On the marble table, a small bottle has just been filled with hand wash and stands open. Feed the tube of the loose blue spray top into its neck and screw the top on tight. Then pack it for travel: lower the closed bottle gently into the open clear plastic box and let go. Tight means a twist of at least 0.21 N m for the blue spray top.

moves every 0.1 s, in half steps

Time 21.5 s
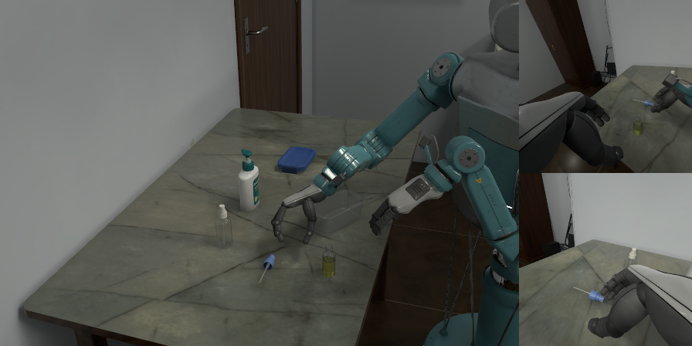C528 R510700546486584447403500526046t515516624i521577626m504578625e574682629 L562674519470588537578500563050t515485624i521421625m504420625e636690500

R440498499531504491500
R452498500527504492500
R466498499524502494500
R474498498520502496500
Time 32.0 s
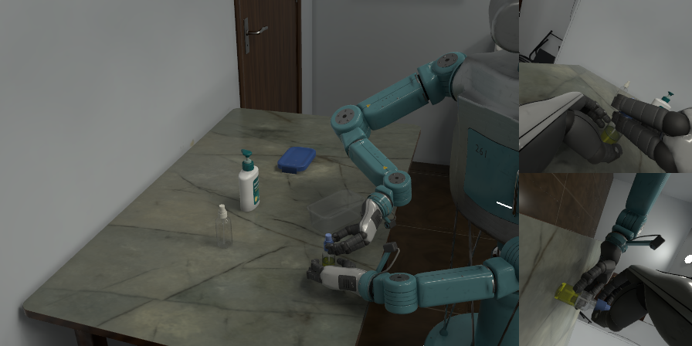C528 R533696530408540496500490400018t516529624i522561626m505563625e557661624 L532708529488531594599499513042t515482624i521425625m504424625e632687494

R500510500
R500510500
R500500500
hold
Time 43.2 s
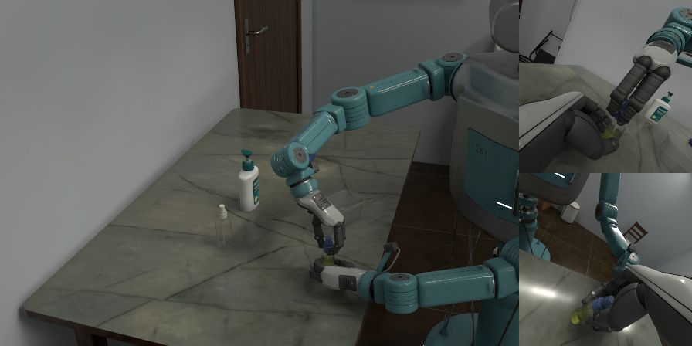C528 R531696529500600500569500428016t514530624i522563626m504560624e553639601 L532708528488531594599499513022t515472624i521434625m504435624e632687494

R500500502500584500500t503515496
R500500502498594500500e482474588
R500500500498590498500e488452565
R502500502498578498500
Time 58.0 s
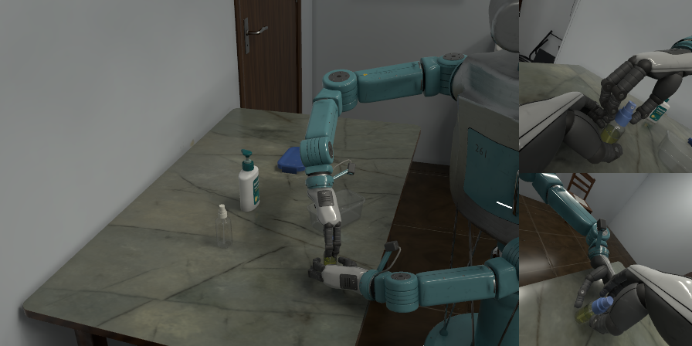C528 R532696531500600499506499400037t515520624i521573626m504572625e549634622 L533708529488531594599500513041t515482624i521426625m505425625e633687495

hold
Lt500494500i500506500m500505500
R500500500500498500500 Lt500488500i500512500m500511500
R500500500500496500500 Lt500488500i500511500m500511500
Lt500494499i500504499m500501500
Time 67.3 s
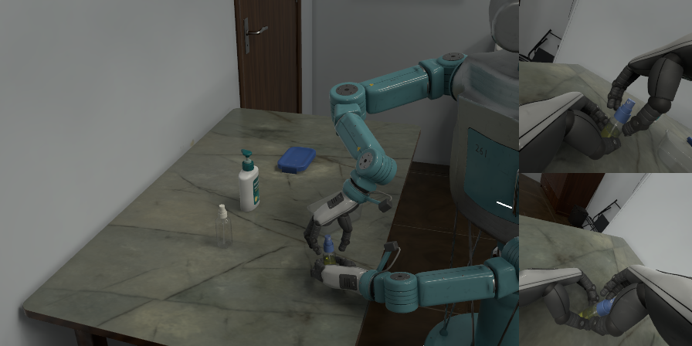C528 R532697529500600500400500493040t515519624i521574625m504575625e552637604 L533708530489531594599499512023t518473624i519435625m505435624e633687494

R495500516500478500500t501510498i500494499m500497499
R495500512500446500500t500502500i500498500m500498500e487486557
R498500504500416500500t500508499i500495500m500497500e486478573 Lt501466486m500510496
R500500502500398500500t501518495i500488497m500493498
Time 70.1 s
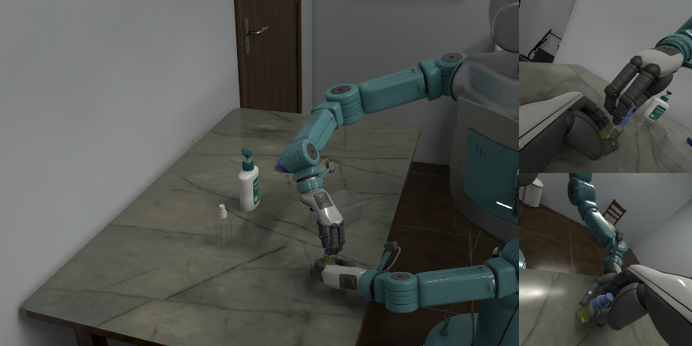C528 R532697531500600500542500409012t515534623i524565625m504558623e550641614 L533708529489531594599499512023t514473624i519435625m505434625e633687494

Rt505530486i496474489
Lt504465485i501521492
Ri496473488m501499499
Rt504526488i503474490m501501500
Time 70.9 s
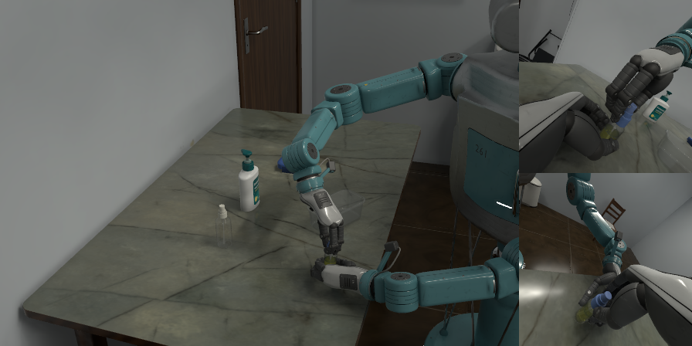C528 R532696530500600500542500409012t517534624i518566626m504556623e550641614 L533708529489531594599499512023t514473624i520436625m505434625e633687494

R506500499500496500500i498501499m500501499
R506502499t499500499i497502499m500503499
R504502498500496500500t500499499i498503499m500503500
Rt500494500i501504500m500509502 Lt506465485
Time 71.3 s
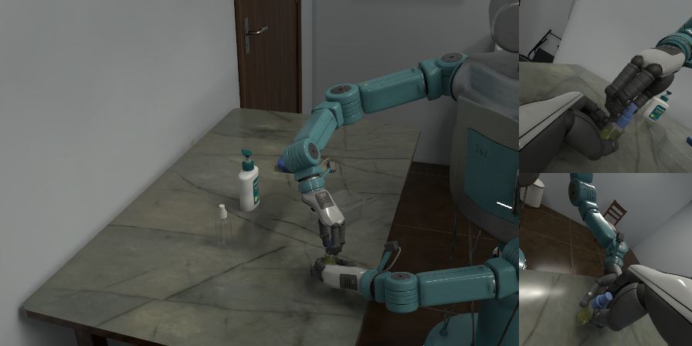C528 R533697530500600500544500410017t516531623i515569625m504558621e550641614 L533708530489531594599499512023t513473624i520436625m505434625e633687494

R502500500502496500500t500493501i503502501m500512504
Rt500494501i503499501
Rt500498500i502497500m500504501
Ri503497500
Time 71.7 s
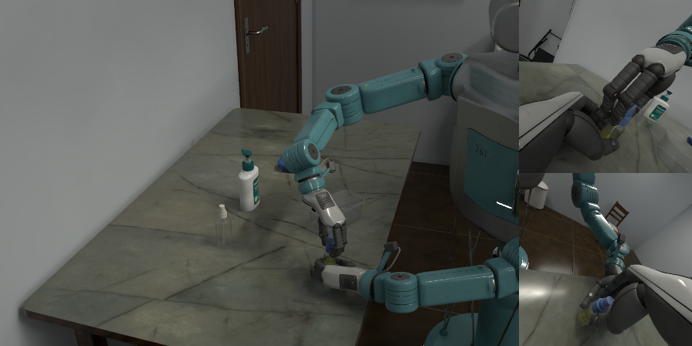C528 R533697530500600500546500411030t515524624i519570626m504569625e550641613 L533708530489531594599499512023t515473624i520435625m505434625e633687494

R498500500t500501500m500499500
hold
Rt500501501i501497500m500498501
Rt500507500i500495500m500493500
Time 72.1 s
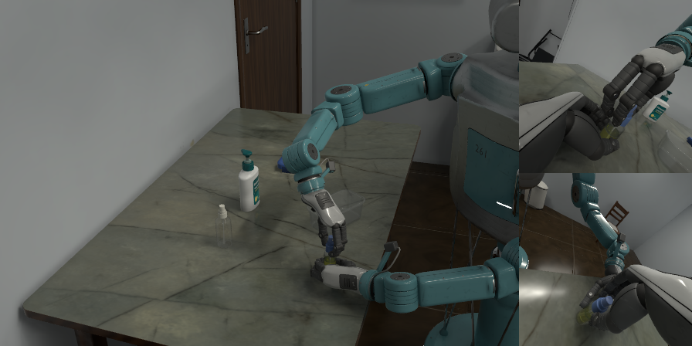C528 R533697530500600500546500411026t515525624i521566626m504567625e550641613 L533708530489531594599499512023t515473624i520435625m505434625e633687494

R500500500500502500500t500511500i500494500m500490500
R500500500500504500500t500505500i500494500m500495500
Rt500500499i500498500m501500500
R500500500500502500500t501513495i499490496m500498498
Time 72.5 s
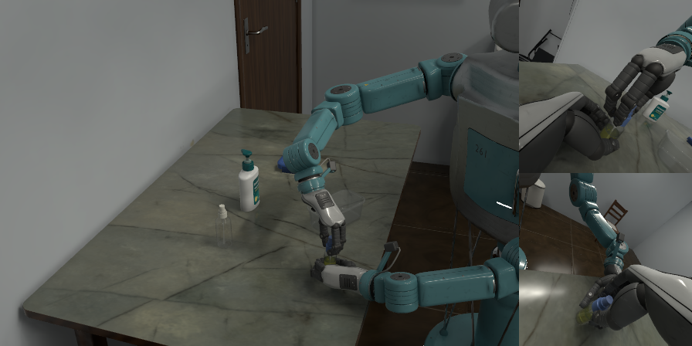C528 R533696530500600500544500410018t515529625i521563626m504561625e550641613 L533708529489531594599499512023t515473624i520435625m505434625e633687494

R500500500500502500500t503527490i499482493m500493496
R500500500500504500500t504535484i499477490m500489495
Rt505534485m501491496
Ri498476489
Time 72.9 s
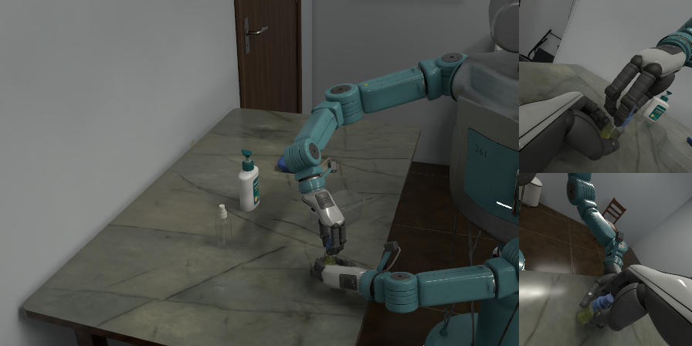C528 R533697530500600500542500409013t514532624i524563625m504558624e550641614 L533708530489531594599499512023t515473624i520435625m505434625e633687494

hold
Ri495476490
R502500500
hold
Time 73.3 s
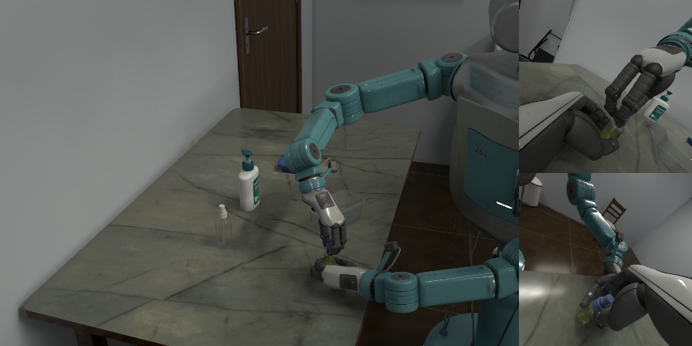C528 R533697530500600500542500409013t514532624i524562625m505559624e550641614 L533708529489531594599499512023t515473624i520435625m505434625e633687494

R500500500500506500500
R500500500500518500500
R500500500500528500500t507533485i496476489m500490496
R500500502498532500500
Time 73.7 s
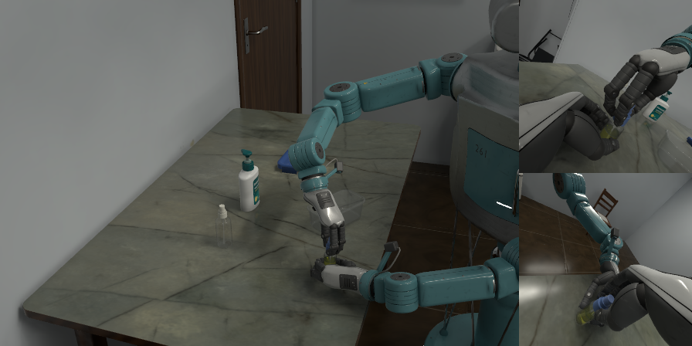C528 R533697530500600500529500404013t512532623i523562625m504560625e550640617 L533708529489531594599499512023t514472624i520435625m505433625e633687494

R500500500498532500500e496484524
R500500500500530500500 Lt506465485i500521492m499512494
R500500500500530500500t511533485m501490495
R500500502500532500500
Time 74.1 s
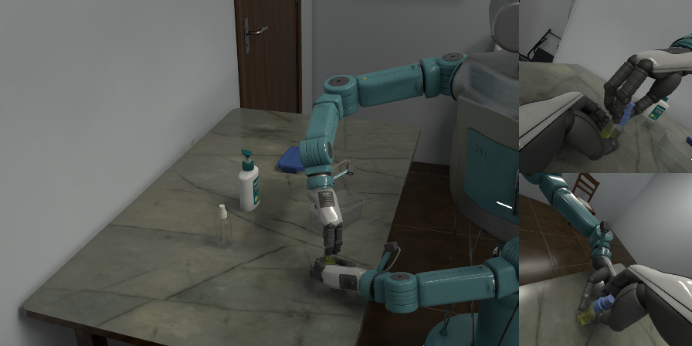C528 R533697530500600500507500400013t510533623i523562625m504560625e549637621 L533708530489531594599499511023t515472624i521435625m503433624e633687494

R500500502500532500500t514533485
R500500500500532500500
R498500500500526500500
R498500500500520498500
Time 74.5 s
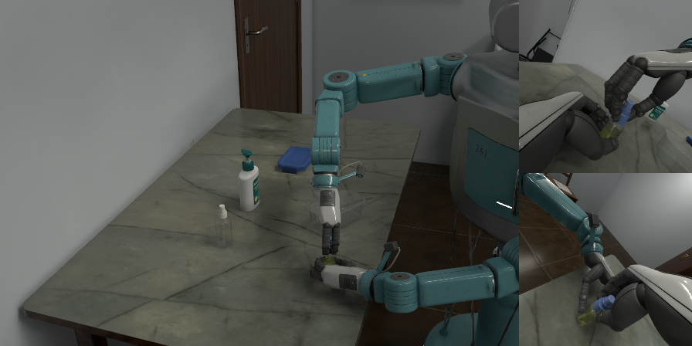C528 R533697530500600500487500401013t509533623i523561625m504561625e549635624 L533708530490531594599499511023t515471624i522434625m503433624e633687494

R500500500500514500500t516533485m501487495
R500500500500512500500 Lt506467486i498523491m501513495
R500500500500512500500
R500500500500512500500t518533485m500487494
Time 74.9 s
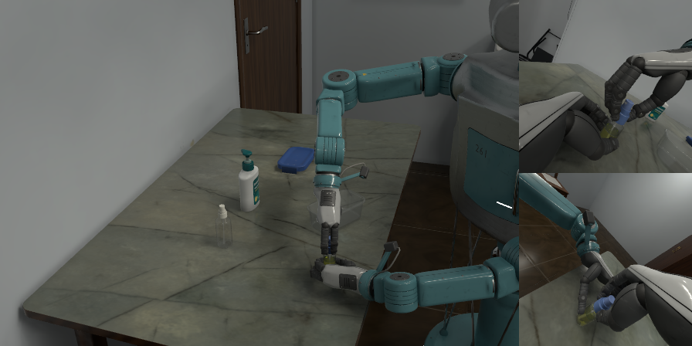C528 R533697530500600500479500402013t509533623i523561625m504561625e549635624 L533708530490531594599499511023t515471624i520434625m503433624e632687494

R500500500500512500500
R500500500500512500500
R500500500500512500500t519533484e500490500
R498500500500512500500
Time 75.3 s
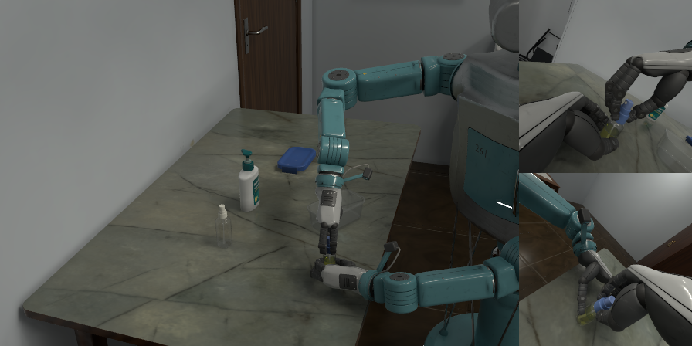C528 R533697530500600500472500404013t509533623i523560625m503561625e549634624 L533708530490531594599499511023t515471624i519433625m503433625e632687494

R500500500500496500500e500506500 L500500500500500500500
Rt520534484
hold
hold
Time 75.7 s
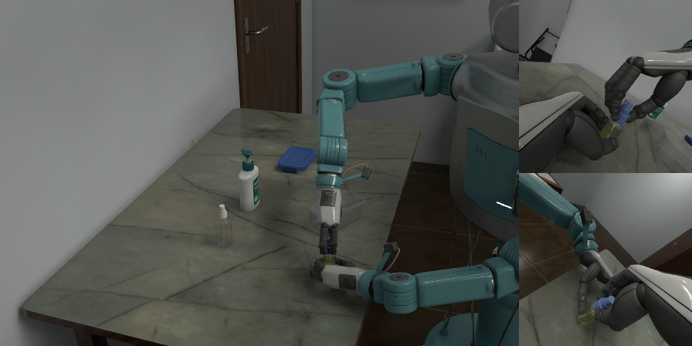C528 R533697530500600500476500403013t511532623i523560625m503561625e549634624 L533708530491531594600499510023t515471624i519433626m503433625e632687494

Rt520534483i497477489m501487493
Rt518529487i497480491m501488494 Lt503483495i501513497m501507498
Rt516525489i497483493m501490495 L500500500500500500500t500501500i500501500m500501500
Rt514523492i498485495m502492497 Li499499500m500500499
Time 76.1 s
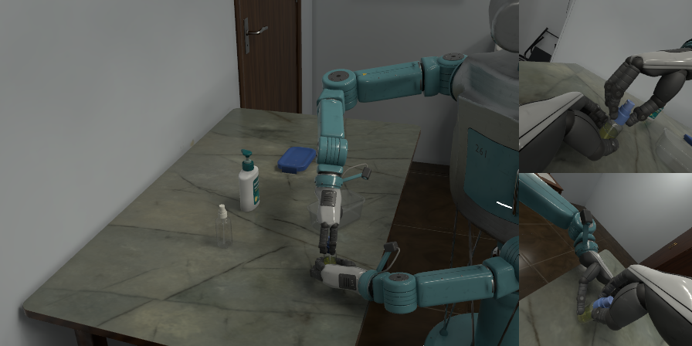C528 R533697530500600500475500403013t522531624i520562625m503558623e549634624 L533708530491531595600499509026t514473624i520433626m504431625e632686494

Rt507521493i499486495m501495498 L498500498500500500500t501501500i499498500m500499500
Rt497515495i500488496m501500500 L498500498500502500500t501500500i500497500m500498500
Rt491509498i500490497m500502501 Lt500501500i500497500m500497500
Rt490508498i500489497 L500500500500502500500t500508500i500492500m500492500
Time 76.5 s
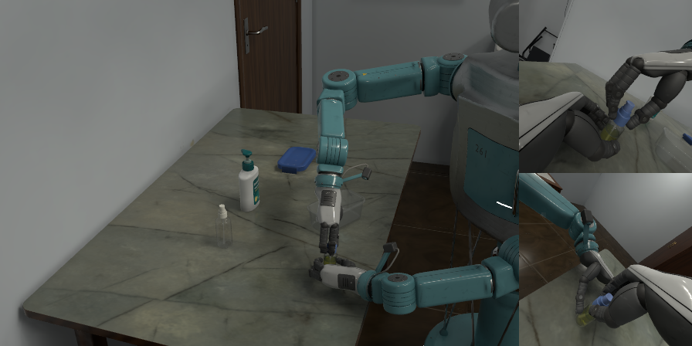C528 R533697530500600500475500403014t523532624i520564626m504559624e549634624 L533708530492531595600500508032t515476624i519429626m504429625e631686494

Ri500488496 L500500500500502500500t501514500i501489500m500488500
R500486500i500489497m501498499 L501496488t501511500i501492499m500492500
R500458500i499491497 L503490468t500505500i501496499
R500430504 L507482445
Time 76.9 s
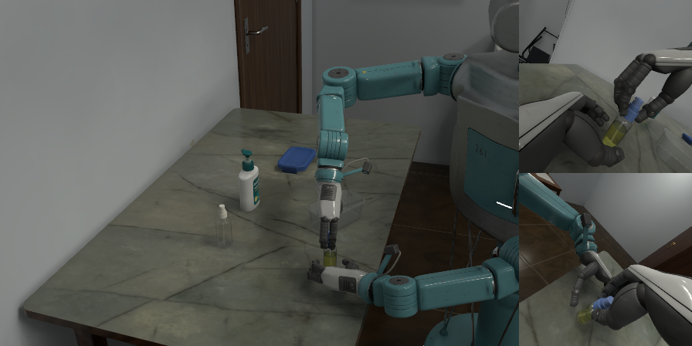C528 R533691531500600500475500403016t517530625i521562625m504560625e549633625 L533706525493531595600500507053t515487624i520420625m503419625e631685492

R503412510 L508474431500498500500
R507420534500498500500 L508470431m501500500
R514446565500496500500e508468570 L507466443500498500500
R520474591500496500500 L504468459500498500500
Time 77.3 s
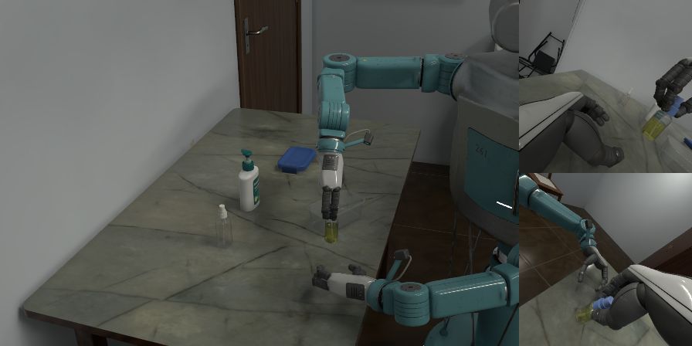C528 R535677540499600499476499403016t517530625i521562625m504560625e549625633 L535700512492531595600500509053t515487624i521420625m504419625e632683485

R523490598500494500500t499513496i500491497m500496498 L503472472500498500500
R523500600502494498500t499515495i500490497m500495498 L502480478
R521502601502494498500t500516495 L503484484500498500500
R521500603 L501490490
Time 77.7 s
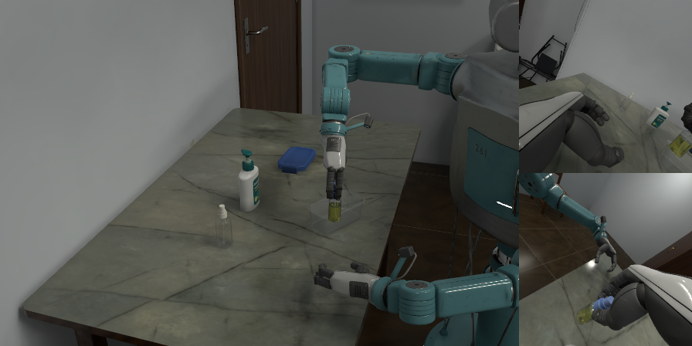C528 R540676561499600500480499402015t516531624i522562625m504561625e555625654 L535696508490531594599499510053t515487624i521420625m504419625e633682482

R523500602500494500500t500515495i499489496 L502496496500498500500
R520500595
R518500585502496498500
R514500569502496498500
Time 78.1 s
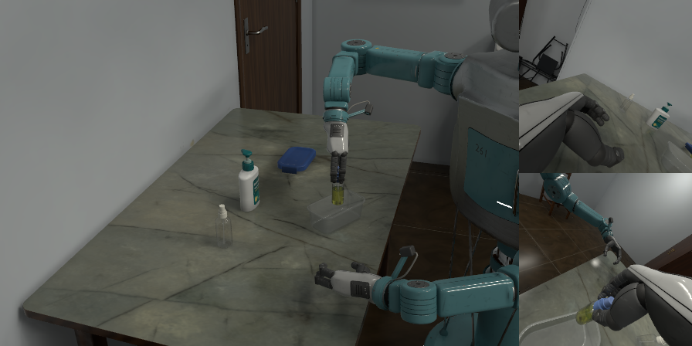C528 R544676581500600499483499401015t515530624i522561625m504561625e567626672 L535695507490531594599500511053t515487624i521420625m504419625e634682482

R513500551
R509500537t501513496i499492497
R504500528502498500500t500511497i499494498m501496498
R504500518
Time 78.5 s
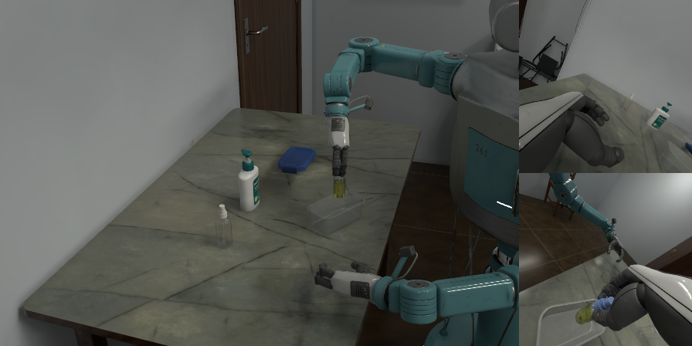C528 R545676588499600500485500401016t515530624i521562625m504561625e574626678 L535695507490531594599500511053t515487624i521420625m504419625e634682482

Ri499493498
R500500502500500498500m500496499
hold
hold
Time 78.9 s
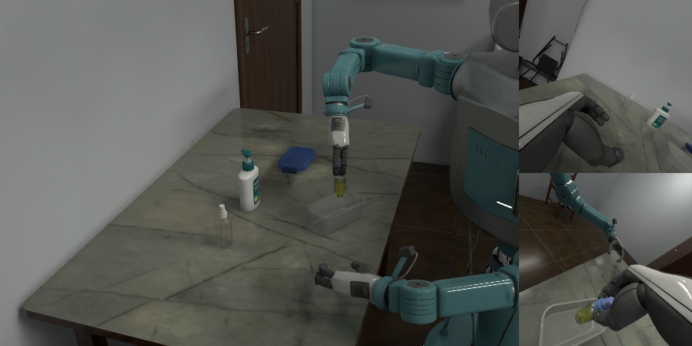C528 R546676589500600500485500401016t515530624i521562625m504561625e574626679 L535695507490531594599500511053t515487624i521420625m504419625e634682482

hold
R500528500
R500556500
R500566500
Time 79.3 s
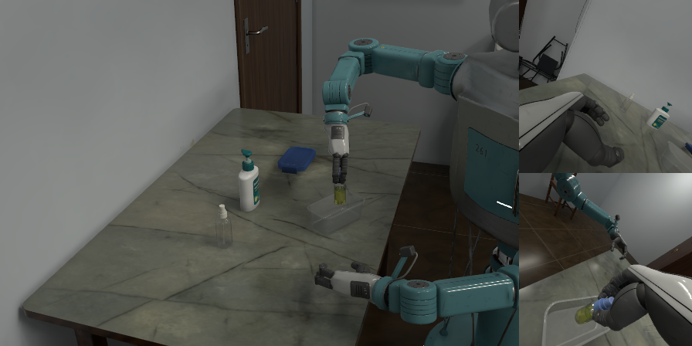C528 R546682589500600500485500401016t515530624i521562625m504561625e574628679 L535695507490531594599500511053t515487624i521420625m504419625e634682482

R500560500m501495498
R500548500
R500536500e496502496
R500526500
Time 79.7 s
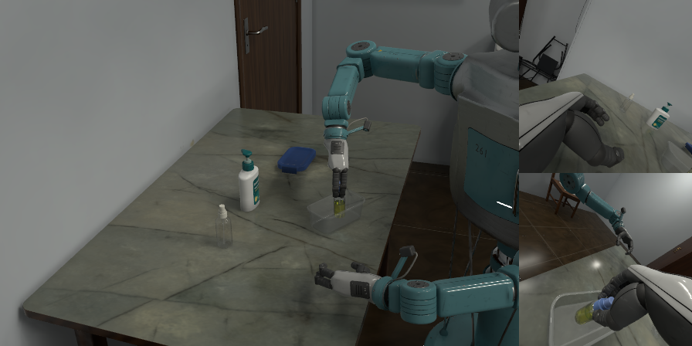C528 R546693589500600500485500401016t515530624i521562625m505561625e573630678 L535695507490531594599500511053t515487624i521420625m504419625e634682482

R500518500
R500514500
R500510500
R500506500
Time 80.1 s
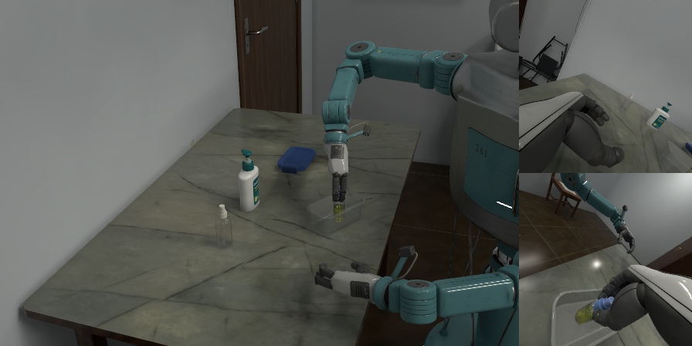C528 R546696589500600500485500401016t515530624i521562625m505561625e573630677 L535695507490531594599500511053t515487624i521420625m504419625e634682482

hold
hold
R500502500500498500500t500506499i500496499m500498499
Rt500501500i500500501m500500501
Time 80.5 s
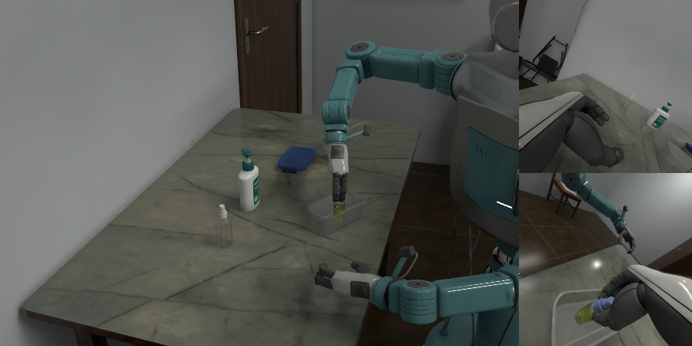C528 R546696589500600500485500401017t515529625i521562625m504561625e573630677 L535695507490531594599500511053t515487624i521420625m504419625e634682482

R500502500500498500500t500499500i500501500m500501500
R500502500500496500500t500499500i500502500m500502500
Rt500498499i500502499m500503499
R500500500500498500500t500498500i500503500m500503500
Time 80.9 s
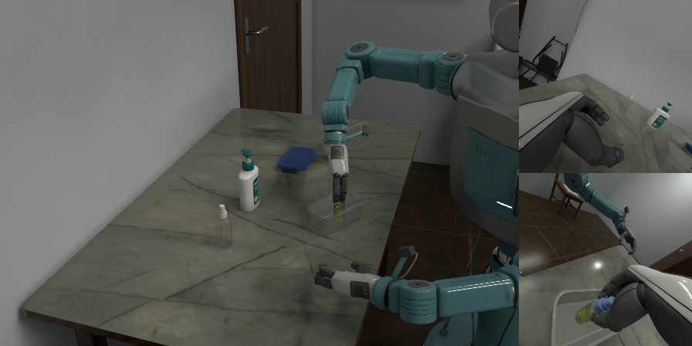C528 R546696589500600500487500401021t515528624i521564625m504563625e572630677 L535695507490531594599500511053t515487624i521420625m504419625e634682482

R500500500500498500500t500492500i500508500m500509500
R500496500500496500500t500488500i500513500m500514500
R500484500t500484500i500517500m500517500
R498464500m500513500
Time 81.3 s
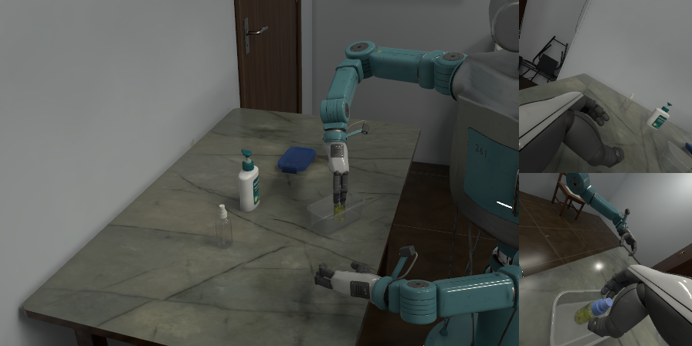C528 R546695589500600500489500401046t515516624i521578625m504577625e573630677 L535695507490531594599500511053t515487624i521420625m504419625e634682482

R500440500
R500422500
R500414500
R500418500
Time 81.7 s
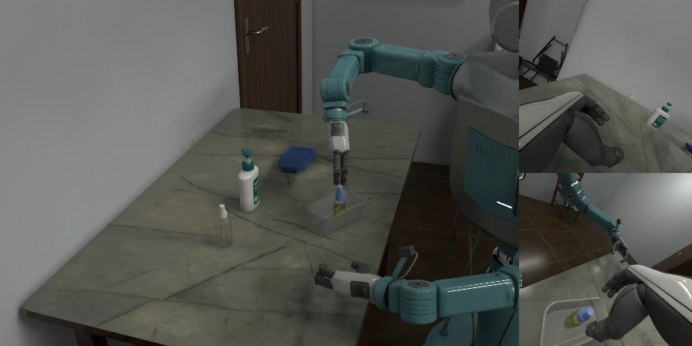C528 R546677589500600500489500401060t515509624i521584625m504584625e574627679 L535695507490531594599500511053t515487624i521420625m504419625e634682482

R500432500
R500450500
R500472500
hold
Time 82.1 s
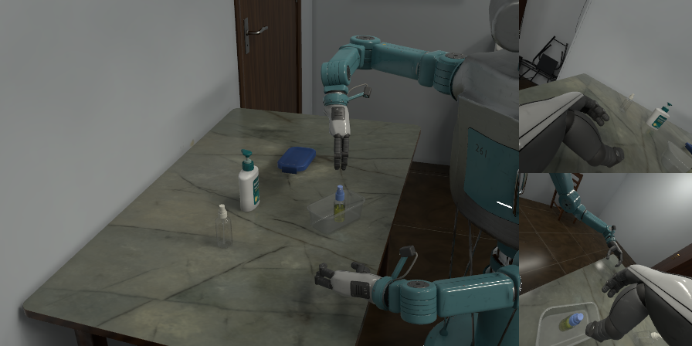C528 R546668589500600500489500401060t515509624i521584625m504584625e574625679 L535695507490531594599500511053t515487624i521420625m504419625e634682482

hold
hold
hold
hold
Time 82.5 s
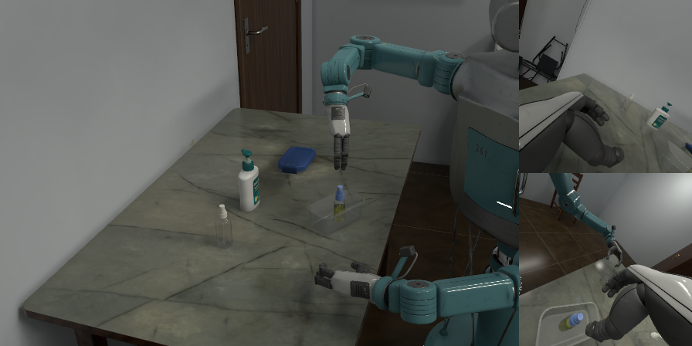C528 R546669589500600500489500401060t515509624i521584625m504584625e574625679 L535695507490531594599500511053t515487624i521420625m504419625e634682482

hold
hold
hold
hold
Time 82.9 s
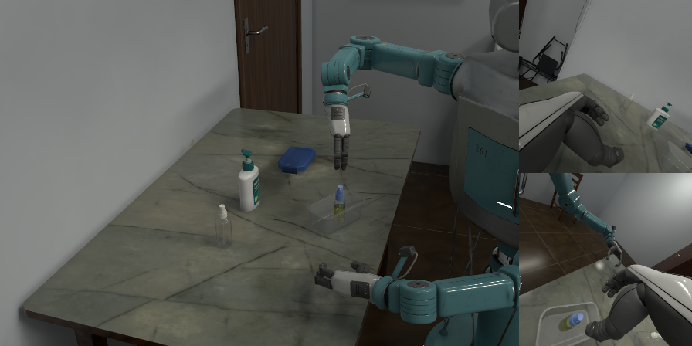C528 R546669589500600500489500401060t515509624i521584625m504584625e574625679 L535695507490531594599500511053t515487624i521420625m504419625e634682482

done
